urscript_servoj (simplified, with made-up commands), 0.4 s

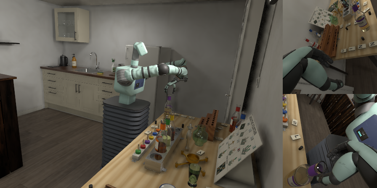R joints 115 11 -88 68 -99 141 -15, 359 68 1074, 0 0 -100, -77 -63 0, 44, tips 13 11 104, 18 68 105, 3 68 105. L joints -9 94 32 95 151 -96 -15, 383 467 1128, 0 0 -100, -63 77 0, 44, tips 13 -11 104, 18 -68 106, 4 -67 106. Torso joints 270. Base. Camera 774 -1448 1448, -40 88 -25, 90 43 6
right: servoj([2.0116, 0.1894, -1.5346, 1.1852, -1.7309, 2.4606, -0.2562])
right: rq_move(114)
right: set_thumb([0.013, 0.011, 0.104])
right: set_index([0.018, 0.068, 0.105])
right: set_middle([0.003, 0.068, 0.105])
left: servoj([-0.1643, 1.6473, 0.5602, 1.6521, 2.6418, -1.6795, -0.2657])
left: rq_move(116)
left: set_thumb([0.013, -0.011, 0.104])
left: set_index([0.018, -0.068, 0.106])
left: set_middle([0.004, -0.067, 0.106])
set_torso([0.270])
set_base([0.000, 0.000, 0.0000])

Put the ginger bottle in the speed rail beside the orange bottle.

right: servoj([1.9032, 0.1587, -1.5442, 1.2018, -1.7542, 2.3535, -0.1713])
right: set_index([0.017, 0.069, 0.105])
right: set_middle([0.004, 0.067, 0.105])
left: servoj([-0.1652, 1.6464, 0.5617, 1.6522, 2.6419, -1.6807, -0.2653])
set_base([0.000, 0.000, 0.0002])
